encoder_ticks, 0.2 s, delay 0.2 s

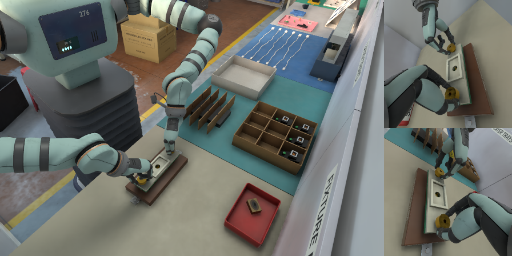R joints 69 57 -83 102 86 -39 10, 478 -114 65, -1 -1 -100, 48 88 -1, 11, tips 11 22 104, 14 56 105, 6 36 57. L joints 70 45 -82 106 64 -51 49, 456 27 66, -1 1 -100, -60 80 1, 11, tips 13 -24 104, 12 -58 106, 5 -36 57. Torso joints 275. Base. Camera 817 -309 657, -45 55 -71, 75 66 3
2836,2693,1109,3206,3032,1605,2167,11,11,22,104,14,56,105,6,36,57,2849,2556,1116,3248,2777,1469,2603,11,13,-24,104,12,-58,106,5,-36,57,275,0,0,2048

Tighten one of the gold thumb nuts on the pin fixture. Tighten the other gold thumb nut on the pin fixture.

2706,2639,1253,3329,2665,1237,2969,0,16,36,100,16,40,100,6,36,53,2890,2529,1107,3073,3364,1491,1716,0,14,-35,101,15,-39,100,5,-36,54,275,0,0,2048
